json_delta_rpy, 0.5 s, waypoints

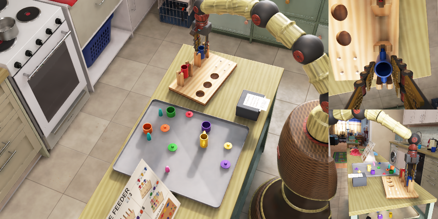R 554 -588 119, 0 0 -100, 85 -52 0, 36. Base. Camera 557 1012 1580, 9 -63 -77, -100 -6 -7

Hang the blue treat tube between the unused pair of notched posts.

{"arm": {"position": {"x": 0.0, "y": -0.3, "z": -0.2}, "grip": 0.44}, "base": {"forward": -0.1, "left": -0.2, "turn_left": 0.0}}
